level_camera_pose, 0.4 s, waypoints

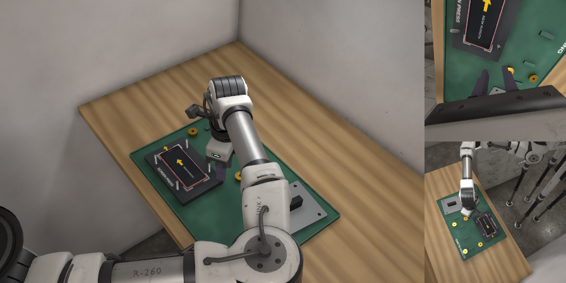R 31 750 617, 0 100 1, 36 0 93, 30. Base. Camera 819, 0 73 68, 100 -1 0
R508688404500600501536500593030 B500500500

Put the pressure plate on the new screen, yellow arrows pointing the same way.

R531688393500600500481500598030
